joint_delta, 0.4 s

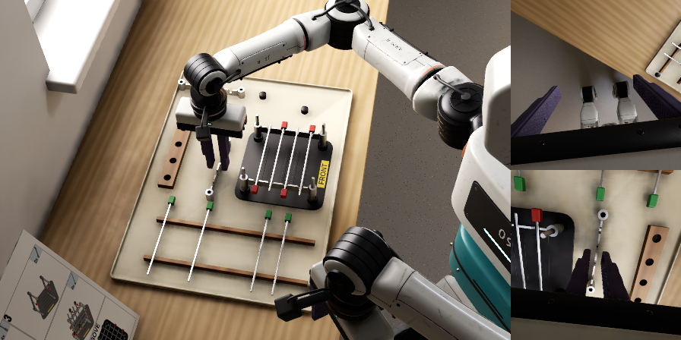R joints 78 83 -75 90 -91 94 136, 404 -530 37, -1 1 -100, 77 -64 -1, 20. L joints 128 11 -100 76 -53 97 -116, 441 24 262, 0 0 -100, 0 -100 0, 128. Torso joints 260. Camera 704 362 1260, -24 -55 -80, -90 44 -4

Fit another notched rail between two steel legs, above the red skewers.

R489502478505496464503500 L500500500499500501500500
